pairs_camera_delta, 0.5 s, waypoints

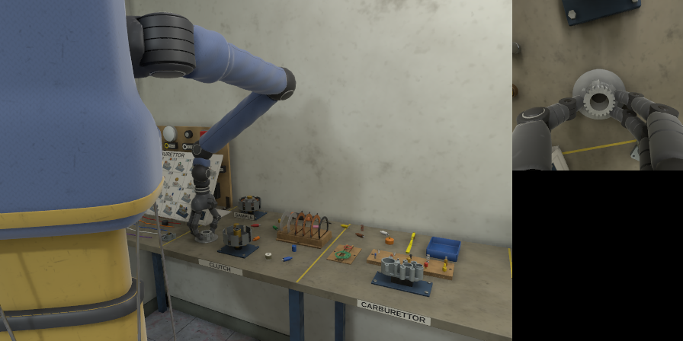R -217 266 1598, 4 97 23, -74 19 -65, 45, tips 0 -34 176, 15 37 178, -15 31 177. Base. Camera 632, -4 -97 -22

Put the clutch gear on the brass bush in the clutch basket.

position x=+24 y=-86 z=-46 rotation rx=+0.1 ry=-0.3 rz=+0.0 grip=-15 thumb thumb_x=+0 thumb_y=+18 thumb_z=-5 index index_x=+0 index_y=-18 index_z=-4 middle middle_x=+0 middle_y=-10 middle_z=-3
